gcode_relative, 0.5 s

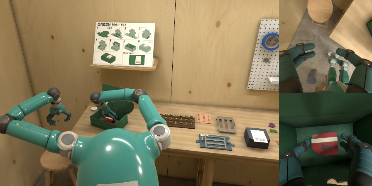R 586 37 868, 31 -31 -90, -61 -79 6, 80, tips 0 -50 146, 12 48 147, -12 47 147. L 436 340 960, 19 4 -98, 25 -97 1, 51, tips 0 35 132, 12 -33 132, -12 -33 132. Base. Camera -920 -23 1863, 88 -9 -47, -11 -99 -2

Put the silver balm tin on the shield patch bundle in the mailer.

T1 G91 G1 X-21.7 Y-0.1 Z49.0 A0.0 B0.0 C0.0 S80.0
T2 G91 G1 X0.0 Y0.0 Z0.0 A0.0 B0.0 C0.0 S50.8
